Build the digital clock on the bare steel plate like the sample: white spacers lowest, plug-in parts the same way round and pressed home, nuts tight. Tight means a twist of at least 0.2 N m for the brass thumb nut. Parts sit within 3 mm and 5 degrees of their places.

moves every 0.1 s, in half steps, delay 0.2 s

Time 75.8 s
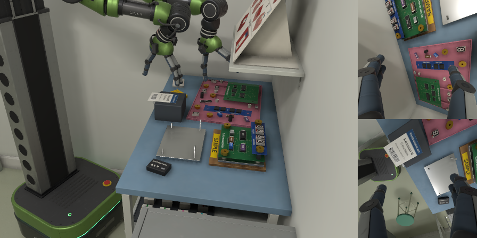C531 R484626535500600500586500448126t500425646i512574647m488574647e416546531 L539626545541588475425548545126t500575645i512426647m488426647e456554595

R494498500 L497498500
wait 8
R494500497501502499500 L496496501t500499500i500501500m500501500
R482512484508510497500 L493498507500504497500t500491500i500509500m500509500
R466528469517520497500 L490498516499510493500t500488500i500512500m500512500
R445544450524530496500 L486500531497520486500t500489500i500511500m500511500
R428552439528538494500 L482502544497532480500t500489500i500511500m500511500
R408558430528542492500 L477504557500540477500t500489500i500511500m500511500
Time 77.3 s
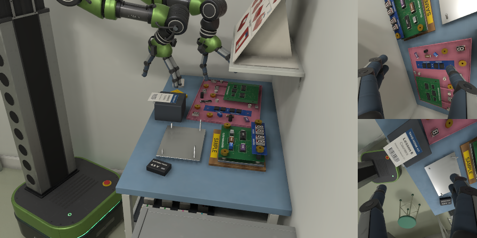C531 R482629533501600506582502443126t500425646i512574647m488574647e410552527 L539626547542587473427550548112t500565646i512436647m488436647e453558598

R393556426527544490500 L476504564504544479500t500489500i500511500m500511500
R383552430518540490500 L476504566509544480500t500489500i500511500m500511500
R380546436511536492500 L477504565511544483500t500489500i500511500m500511500
R380546447503532494500 L479506564514542486500t500489500i500511500m500511500
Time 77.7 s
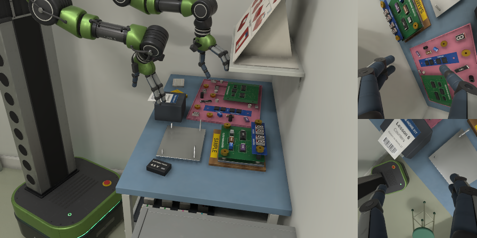C531 R467638521509597521566510426126t500425646i512574647m488574647e389567520 L536626556545582464446557562086t500552646i512449647m488449647e442567607

R381546454494528497500 L481506561517542489500t500489500i500511500m500511500
R381546463487524499500 L481506561518542490500t500489500i500512500m500512500
R381546469482520501500 L480504562520544492500t500488500i500512500m500512500
R376550474477518503500 L479504564523544494500t500488500i500512500m500512500
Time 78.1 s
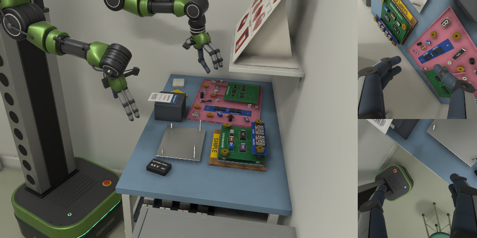C531 R447646512516597520551509415126t500425646i512574647m488574647e368576522 L532627566541581459469555578060t500539646i512462647m488462647e435572613

R371554481473516504500 L480504565524544496500t500487500i500513500m500513500
R369558490472512506500 L480504562525542497500t500494498i500504499m500504499
R373556497472510506500 L483502559525540500500t500480492i500515495m500515495
R378554505473508504500 L481504555527538501500t500496499i500503499m500503499
